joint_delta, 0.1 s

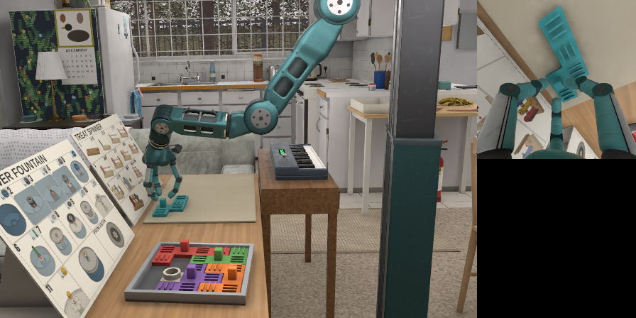R joints -10 29 68 -34 -76 -119, 578 31 860, 0 0 -100, -67 74 0, 35, tips 0 -25 152, 23 13 152, -23 13 152. Torso joints 743. Base. Camera 57 1227 1264, 22 -95 -23, -97 -22 -2

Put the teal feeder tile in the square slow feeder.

R500501466494528521492t500504500i496498500m504498500 B500500500
